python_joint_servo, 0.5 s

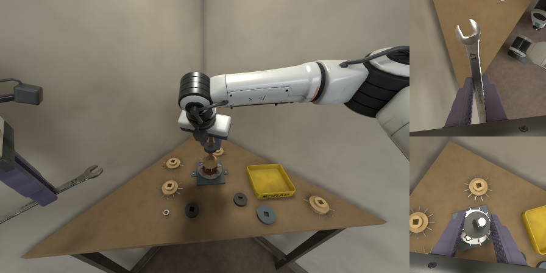R joints 105 18 -101 98 -103 90 106, 530 -86 159, 40 -21 -89, -46 -89 0, 44. L joints 138 64 -120 120 114 -93 -1, 359 290 221, 0 0 -100, -80 -60 0, 17. Torso joints 327. Base. Camera 155 -12 507, 76 -11 -64, -14 -99 0
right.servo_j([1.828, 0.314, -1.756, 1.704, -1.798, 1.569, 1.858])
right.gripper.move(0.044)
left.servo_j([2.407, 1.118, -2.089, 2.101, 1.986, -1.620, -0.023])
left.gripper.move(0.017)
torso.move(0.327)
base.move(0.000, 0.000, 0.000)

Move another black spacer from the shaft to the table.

right.servo_j([1.982, 0.339, -1.661, 1.630, -1.651, 1.676, 1.720])
right.gripper.move(0.034)
left.servo_j([2.408, 1.115, -2.088, 2.099, 1.989, -1.622, -0.021])
left.gripper.move(0.000)
